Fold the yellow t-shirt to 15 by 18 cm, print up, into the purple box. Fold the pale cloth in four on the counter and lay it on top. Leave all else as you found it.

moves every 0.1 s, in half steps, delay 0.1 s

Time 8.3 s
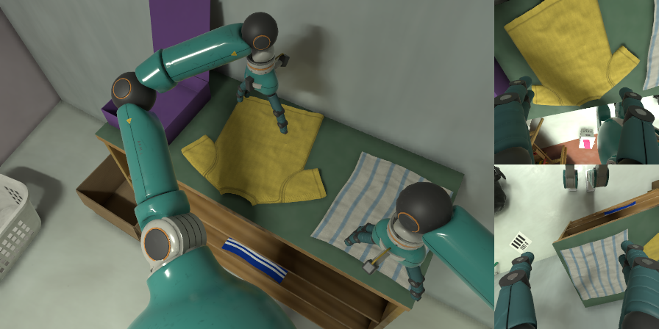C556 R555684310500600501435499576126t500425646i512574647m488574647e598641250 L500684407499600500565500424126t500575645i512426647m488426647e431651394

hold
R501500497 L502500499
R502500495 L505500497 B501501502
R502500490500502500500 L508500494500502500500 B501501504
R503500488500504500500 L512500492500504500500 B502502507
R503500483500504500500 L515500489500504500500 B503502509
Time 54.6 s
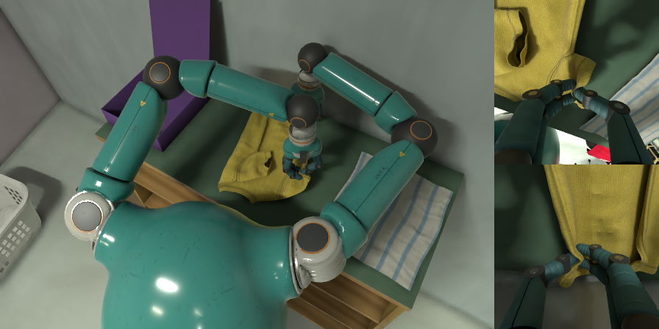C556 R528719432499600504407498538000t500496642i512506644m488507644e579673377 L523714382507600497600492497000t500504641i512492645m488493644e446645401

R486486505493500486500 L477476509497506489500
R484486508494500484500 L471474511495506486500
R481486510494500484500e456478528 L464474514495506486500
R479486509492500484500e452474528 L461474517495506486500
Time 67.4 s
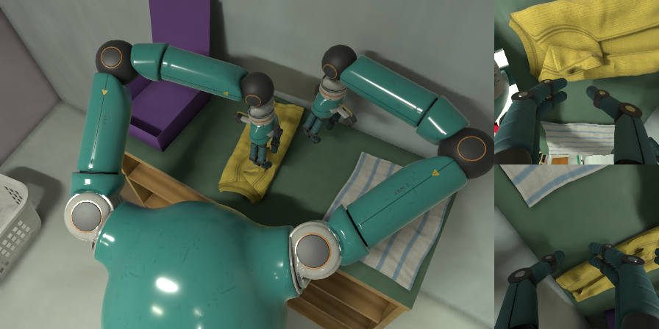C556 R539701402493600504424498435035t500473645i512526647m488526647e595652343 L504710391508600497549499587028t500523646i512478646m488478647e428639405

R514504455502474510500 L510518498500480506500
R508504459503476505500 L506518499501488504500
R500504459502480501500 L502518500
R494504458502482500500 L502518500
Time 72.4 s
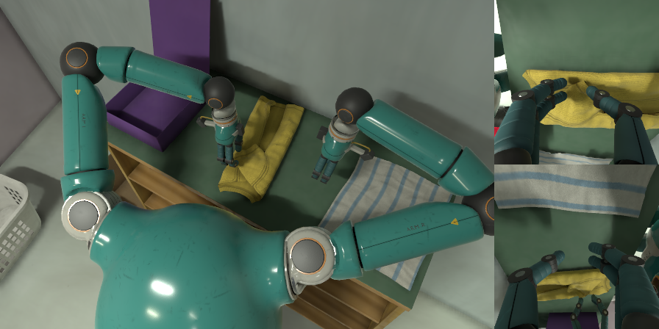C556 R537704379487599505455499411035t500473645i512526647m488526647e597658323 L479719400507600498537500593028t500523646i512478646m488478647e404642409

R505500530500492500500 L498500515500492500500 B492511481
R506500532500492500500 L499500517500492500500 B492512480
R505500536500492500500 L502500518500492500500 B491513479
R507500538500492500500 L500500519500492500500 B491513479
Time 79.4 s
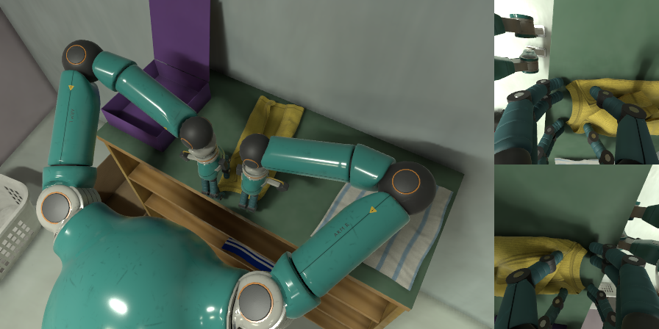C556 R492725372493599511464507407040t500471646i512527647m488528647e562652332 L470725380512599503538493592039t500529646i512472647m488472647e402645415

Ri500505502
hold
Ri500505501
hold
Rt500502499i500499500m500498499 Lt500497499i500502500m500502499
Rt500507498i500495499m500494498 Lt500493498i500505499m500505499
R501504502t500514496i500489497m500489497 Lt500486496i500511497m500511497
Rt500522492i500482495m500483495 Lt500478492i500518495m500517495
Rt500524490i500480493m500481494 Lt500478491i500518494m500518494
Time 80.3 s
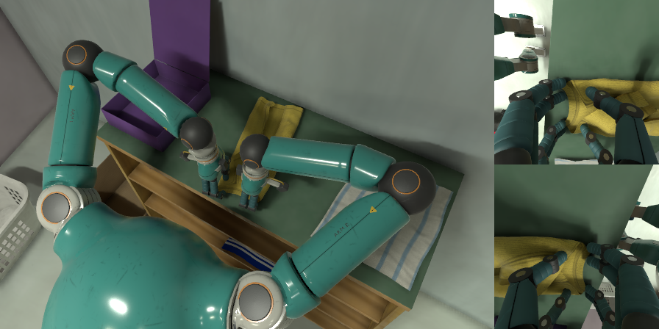C556 R492725372493599511464508407016t500484641i512517644m488518644e562652332 L470726381512599503537492592016t500515642i512482644m488482644e402645415

R498502501t500491504i500507503m500506503 L500502500t500510504i500494503m500494503
R498504501t500485508i500511505m500511505 L500504500t500516507i500490504m500490504
Rt500482508i500513505 L501506502m500489504
R500506500t500495503i500506503m500502501 L501506502t500504502i500495502m500498501
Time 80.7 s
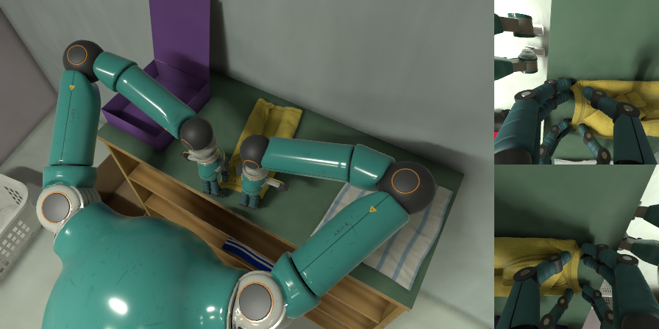C556 R492725372493599511463508407020t500481644i512516644m488519646e562652333 L471726381512599504537492592020t500520644i512484644m488480646e402645415

Rt500498501i500506503 Lt500501501i500495503
Rt500502500i500503502 L500506500502500499500t500499500i500497502
R501506502502502499500t500510497i500497500m500493498 Lt500489497i500504500m500508498
Rt500517493i500491498m500488496 Lt500481492i500510497m500514495
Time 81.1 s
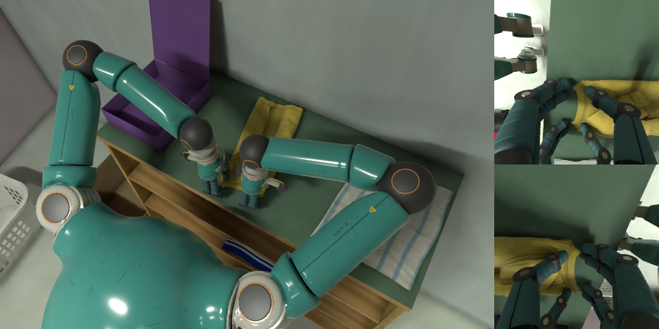C556 R492725372494599512463509408020t500481645i512516645m488519646e562652333 L471726381513599505537491592019t500519645i512484644m488481646e403645415

R501506502502500499500t500525488i500483494m500481493 L501506502502500499500t500474487i500518493m500521492
Rt500518492i500486495 Lt500484493i500513496m500514495
R500502500503500501500t500516492i500485494m500485494 L501500502503500498500t500490496i500510497m500510497
R500502500504500500500m500489496 L500502500t500492497i500509497m500509497
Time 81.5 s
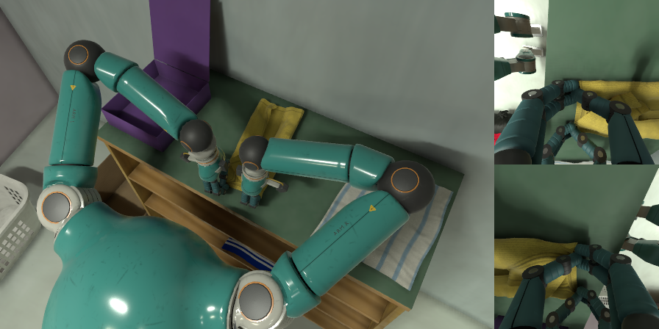C556 R492726372494599513463510408000t500500638i512504642m488503641e562652333 L471727381513599506537489592000t500501638i512495642m488495642e403645415

R500504500503500498500t500510495i500489496m500491497 L500504500503500498500i500510497
R500504500503500498500t500512494i500489496m500490496 L501506502t500490495i500511496m500511496
R500504500503500498500 L501506502503498498500t500488494i500512495m500512495
R501506502t500514493i500488495m500488495 L501506502504498500500t500486493i500513494m500513494
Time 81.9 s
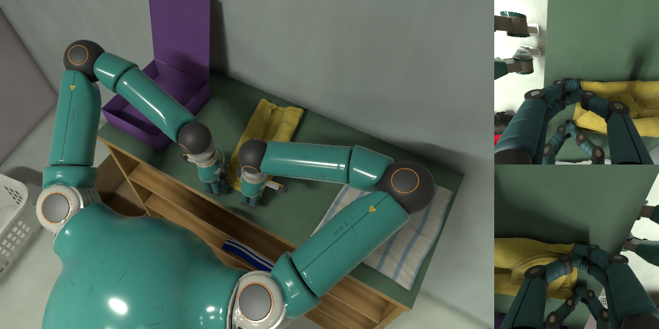C556 R492726372495599516463513408000t500500639i512502642m488502642e562652333 L471727381515599508537487592000t500500638i512497642m488497643e403645414

R501506502503500498500t500514492i500487494m500487494 L501506502504500500500t500486492
Rt500515491i500486494 Lt500486492i500513494m500513493
R501506502502500499500m500486493 L502504503502500499500m500514493
Rt500515490i500486493 Li500514494
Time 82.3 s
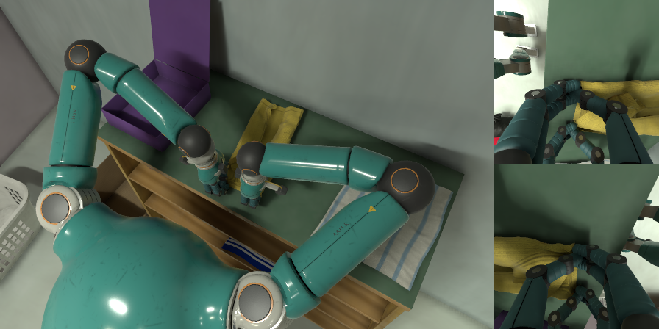C556 R492726372496598518463515408000t500501639i512502642m488502643e562652333 L471727381515598510537485592000t500499639i512497642m488497642e404644414

Rt500516490i500486493
R501504502 Lt500486491
R501504502500500500500 Lm500514493
R501506502i500485493
Rm500486493
Rm500485492 Lt500485491i500514493
Ri500485492
Rt500517489
R501504502 Li500515493m500514492
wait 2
R501502502 L499502503
R500498500 L499498503499500498500
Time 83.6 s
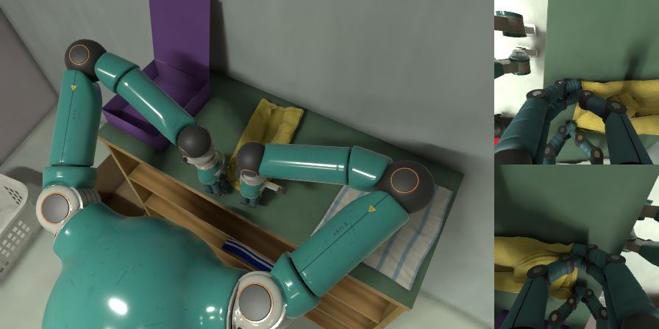C556 R492726372496598518463516409000t500501640i512501643m488501643e562652333 L471727381515598511536484592000t500499639i512498642m488498643e404644414

R499492498 L500492500t500485490m500515492
R498488497 L498488497
R500484496498500501500m500485492 L499484494
R500484496 L498484497t500484490
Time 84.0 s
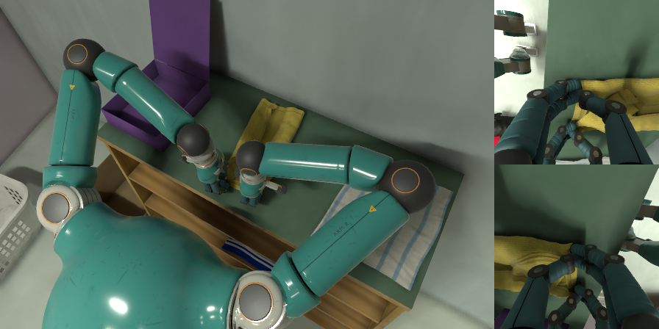C556 R492724372496598518463515408000t500502640i512500643m488501643e562651332 L471725381516598511536484592000t500498639i512498643m488498643e403643413

R499488498 L499486498498500501500t500489494i500512495m500511495
R499494498 Lt500494497i500507497m500507497
Lt500494497m500507497
R500500500 Lt500490495i500511495m500510495
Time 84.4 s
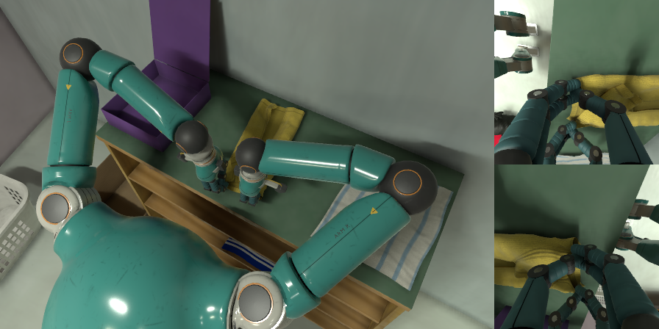C556 R492722371496598517463515408000t500502640i512500643m488501643e562650331 L470723380515598510536485592000t500499640i512497644m488498644e402643413

R500500500t500516490 L500500500t500489494i500512494m500511494
R500498500t500506496i500496497m500495497 L500498500t500498498i500503498m500503498
R500496500t500482504i500518504m500517503 L500494500t500519504i500484502m500484502
R500492500498500501500t500466505i500534504m500528504 L500492500498500501500t500533505i500474503m500474503
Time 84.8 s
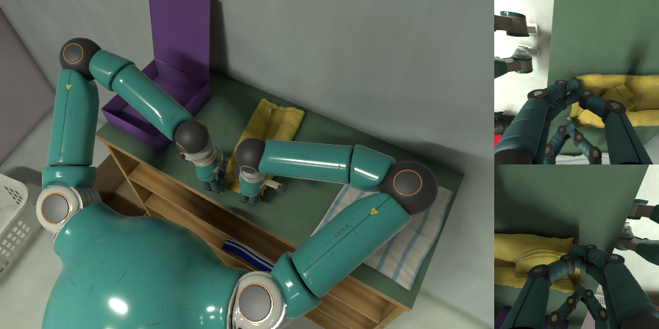C556 R492722371496598517463515408000t500502640i512500643m488501643e562650331 L470723380515598510536485592000t500499641i512497644m488497644e402643413

R500492500t500466505i500533504m500533503 L500492500i500469502m500469502
R501492502497500502500t500473502i500524501 L501492502497500502500t500523502
R501492502i500511500 L501490502
R501492502497500502500 L501492502496500500500t500506500m500495500
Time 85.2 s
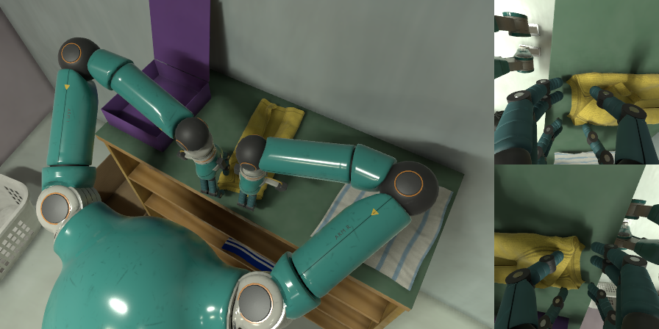C556 R492720371495599516463513408051t500466645i512534647m488534647e562650331 L470721380514599508537487592049t500533646i512467647m488467647e401642413

R502492503t500498501 L501492502
R502494503496500500500t500500501i500500499m500500499 L499494503497500502500
R502496503m500499500 L500494504
R502498503497500502500 L502496503497500502500
